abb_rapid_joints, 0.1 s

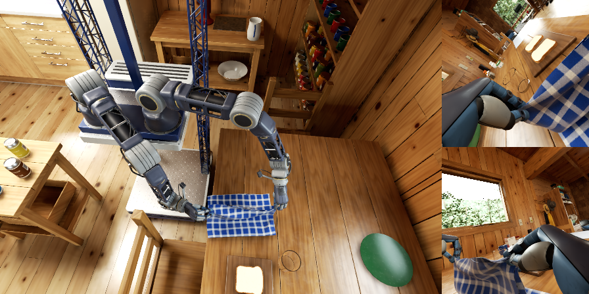R joints -48 100 3 78 -21 -96 59, 500 378 126, -18 97 -17, 84 25 48, 0, tips 8 38 103, 18 39 104, 2 47 107, -11 38 102. L joints 75 78 -6 76 -88 -49 35, 451 673 124, 21 4 -98, -96 -17 -21, 0, tips 13 -31 104, 18 -44 106, 4 -41 106, -10 -38 102. Torso joints 717. Camera 866 434 1116, -59 -3 -81, -9 100 2
T_ROB_R: MoveAbsJ [-48.3,100.2,2.5,78.4,-21.1,-96.5,58.5], vmax, fine, tool0;
T_ROB_R: g_MoveTo 0.0;
T_ROB_R: Set_thumb [8.4,38.3,103.5];
T_ROB_R: Set_index [17.8,39.1,104.5];
T_ROB_R: Set_middle [2.3,47.5,106.8];
T_ROB_R: Set_ring [-11.0,38.3,101.9];
T_ROB_L: MoveAbsJ [74.7,77.9,-5.9,76.1,-87.9,-48.9,35.3], vmax, fine, tool0;
T_ROB_L: g_MoveTo 0.0;
T_ROB_L: Set_thumb [13.2,-30.9,104.2];
T_ROB_L: Set_index [18.3,-43.6,106.0];
T_ROB_L: Set_middle [3.5,-41.2,105.8];
T_ROB_L: Set_ring [-10.5,-38.0,102.0];
Set_torso [716.9];

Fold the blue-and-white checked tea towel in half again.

T_ROB_R: MoveAbsJ [-50.9,102.6,0.4,77.2,-20.2,-98.5,51.4], vmax, fine, tool0;
T_ROB_R: Set_thumb [18.9,76.5,75.8];
T_ROB_R: Set_index [14.8,16.2,90.4];
T_ROB_R: Set_middle [4.5,29.3,97.0];
T_ROB_R: Set_ring [-10.8,37.9,101.7];
T_ROB_L: MoveAbsJ [78.3,81.7,-4.7,74.1,-87.2,-53.3,30.6], vmax, fine, tool0;
T_ROB_L: Set_thumb [19.2,-72.0,77.7];
T_ROB_L: Set_index [14.2,-15.3,88.9];
T_ROB_L: Set_middle [4.6,-26.8,97.0];
T_ROB_L: Set_ring [-10.5,-38.3,102.3];
